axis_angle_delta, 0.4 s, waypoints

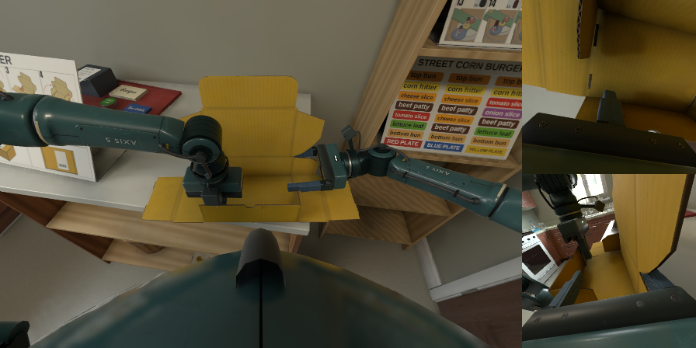R 451 -73 73, -1 99 -16, 100 1 -1, 94. L 371 93 34, 1 -1 -100, -1 -100 1, 0. Base. Head 0 50. Camera 106 0 471, 64 0 -77, 0 -100 0

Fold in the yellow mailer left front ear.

right position: 0.0 -0.1 -0.5; rotation: -0.35 -0.84 -0.42 0.7; gripper: 9.4
left position: 3.7 4.0 0.3; rotation: -0.70 0.70 -0.15 0.2
base: 0.0 0.0 0.0
head: -0.1 -0.1
